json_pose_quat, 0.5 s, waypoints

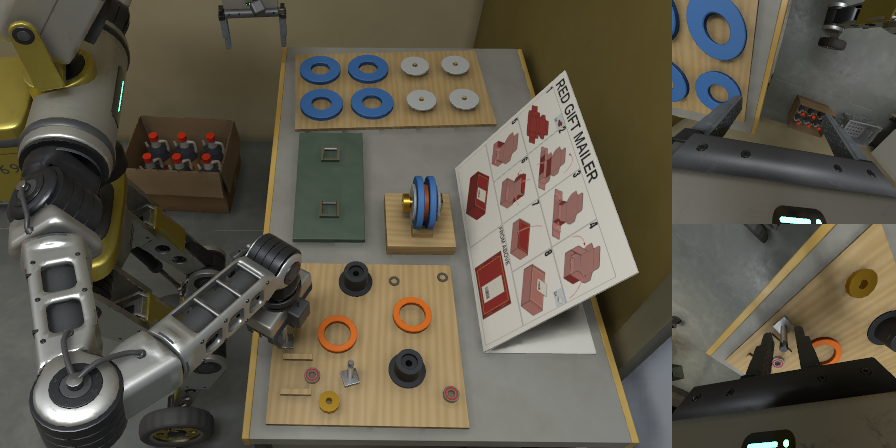R 333 -314 56, 0 0 -100, 61 79 0, 30. L 323 351 142, 0 0 -100, -100 5 0, 110. Base. Camera 364 -737 909, 8 59 -80, 99 -12 0
{"right": {"position": [0.333, -0.314, 0.056], "rotation": [0.000, -0.322, -0.947, 0.000], "gripper": 0.030}, "left": {"position": [0.323, 0.351, 0.142], "rotation": [0.001, -0.689, 0.725, 0.002], "gripper": 0.110}, "base": [0.000, 0.000, 0.000]}

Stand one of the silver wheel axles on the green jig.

{"right": {"position": [0.333, -0.314, 0.054], "rotation": [0.000, -0.326, -0.945, 0.001], "gripper": 0.007}}
